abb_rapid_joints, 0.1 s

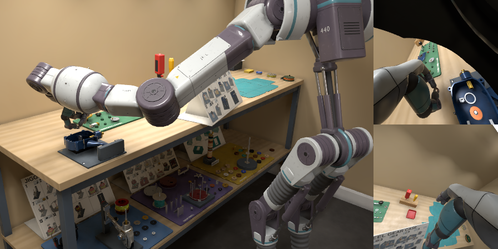R joints 119 21 -63 112 70 -114 81, 597 68 567, 0 0 -100, 100 0 0, 119, tips 21 -14 152, 30 130 154, 6 130 155. L joints 5 55 39 71 90 -93 -86, 403 804 55, 2 -1 -100, -63 78 -2, 3, tips 24 -41 133, 27 -73 136, 9 -55 83. Torso joints 500. Base. Camera -923 989 584, 83 -42 -37, -44 -90 3
T_ROB_R: MoveAbsJ [119.4,20.9,-62.9,112.1,70.2,-113.6,80.8], vmax, fine, tool0;
T_ROB_R: g_MoveTo 119.0;
T_ROB_R: Set_thumb [21.3,-13.6,151.9];
T_ROB_R: Set_index [29.9,129.6,153.6];
T_ROB_R: Set_middle [5.8,130.3,154.5];
T_ROB_L: MoveAbsJ [4.7,55.3,38.9,70.8,90.1,-93.1,-86.0], vmax, fine, tool0;
T_ROB_L: g_MoveTo 2.6;
T_ROB_L: Set_thumb [24.1,-41.0,133.5];
T_ROB_L: Set_index [26.7,-73.1,135.7];
T_ROB_L: Set_middle [8.9,-54.8,82.6];
Set_torso [499.8];
Set_base [0.0,0.0,0.0];

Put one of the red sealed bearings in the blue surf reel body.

T_ROB_R: Set_thumb [21.2,-13.5,151.9];
T_ROB_L: MoveAbsJ [6.2,54.7,37.7,73.3,89.7,-91.7,-82.1], vmax, fine, tool0;
T_ROB_L: g_MoveTo 0.0;
T_ROB_L: Set_thumb [24.2,-43.3,132.4];
T_ROB_L: Set_index [27.0,-70.4,134.5];
T_ROB_L: Set_middle [8.9,-54.7,81.9];
